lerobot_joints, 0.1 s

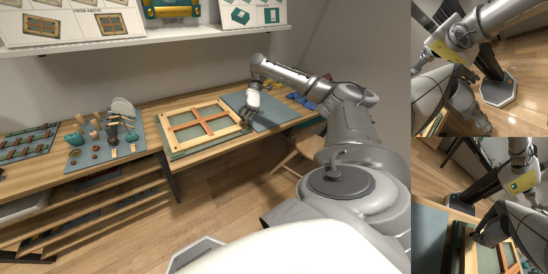R joints 47 76 -39 86 129 -109 -127, 523 -447 62, 10 30 -95, -86 50 7, 0, tips 17 41 134, 18 62 135, 7 49 69, -11 46 60. L joints 15 92 19 131 153 -105 -72, 306 361 218, 0 0 -100, 71 71 0, 104, tips 9 10 133, 25 -112 135, 6 -113 135, -11 -113 131. Torso joints 580. Base. Head -26 46. Camera 126 -36 500, 62 -31 -72, -44 -90 0
{"right_j1.pos": 47.5, "right_j2.pos": 76.2, "right_j3.pos": -38.6, "right_j4.pos": 86.0, "right_j5.pos": 128.7, "right_j6.pos": -108.8, "right_j7.pos": -127.4, "right_grip.pos": 0, "right_thumb_x.pos": 16.9, "right_thumb_y.pos": 40.7, "right_thumb_z.pos": 133.9, "right_index_x.pos": 17.6, "right_index_y.pos": 62.0, "right_index_z.pos": 135.3, "right_middle_x.pos": 7.4, "right_middle_y.pos": 48.5, "right_middle_z.pos": 68.5, "right_ring_x.pos": -10.7, "right_ring_y.pos": 45.5, "right_ring_z.pos": 60.2, "left_j1.pos": 15.0, "left_j2.pos": 91.9, "left_j3.pos": 18.7, "left_j4.pos": 130.9, "left_j5.pos": 152.8, "left_j6.pos": -104.7, "left_j7.pos": -72.0, "left_grip.pos": 100, "left_thumb_x.pos": 8.8, "left_thumb_y.pos": 10.0, "left_thumb_z.pos": 133.1, "left_index_x.pos": 24.9, "left_index_y.pos": -112.4, "left_index_z.pos": 134.9, "left_middle_x.pos": 6.5, "left_middle_y.pos": -112.6, "left_middle_z.pos": 135.3, "left_ring_x.pos": -11.3, "left_ring_y.pos": -113.2, "left_ring_z.pos": 131.3, "t1.pos": 580.2, "forward.pos": 0.0, "left.pos": 0.0, "turn_left.pos": 0.0, "pan.pos": -26.1, "tilt.pos": 45.8}

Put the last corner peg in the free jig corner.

{"right_j1.pos": 47.3, "right_j2.pos": 75.7, "right_j3.pos": -38.8, "right_j4.pos": 85.4, "right_j5.pos": 128.6, "right_j6.pos": -109.0, "right_j7.pos": -127.5, "right_grip.pos": 0, "right_thumb_x.pos": 17.9, "right_thumb_y.pos": 49.4, "right_thumb_z.pos": 131.0, "right_index_x.pos": 19.0, "right_index_y.pos": 53.9, "right_index_z.pos": 132.7, "right_middle_x.pos": 7.4, "right_middle_y.pos": 48.5, "right_middle_z.pos": 68.4, "right_ring_x.pos": -10.6, "right_ring_y.pos": 45.6, "right_ring_z.pos": 60.1, "left_j1.pos": 15.0, "left_j2.pos": 91.9, "left_j3.pos": 18.6, "left_j4.pos": 130.9, "left_j5.pos": 152.8, "left_j6.pos": -104.7, "left_j7.pos": -72.0, "left_grip.pos": 100, "left_thumb_x.pos": 8.8, "left_thumb_y.pos": 10.0, "left_thumb_z.pos": 133.1, "left_index_x.pos": 24.9, "left_index_y.pos": -112.4, "left_index_z.pos": 134.9, "left_middle_x.pos": 6.5, "left_middle_y.pos": -112.6, "left_middle_z.pos": 135.3, "left_ring_x.pos": -11.3, "left_ring_y.pos": -113.2, "left_ring_z.pos": 131.3, "t1.pos": 580.2, "forward.pos": 0.0, "left.pos": -0.2, "turn_left.pos": 0.0, "pan.pos": -26.1, "tilt.pos": 45.8}
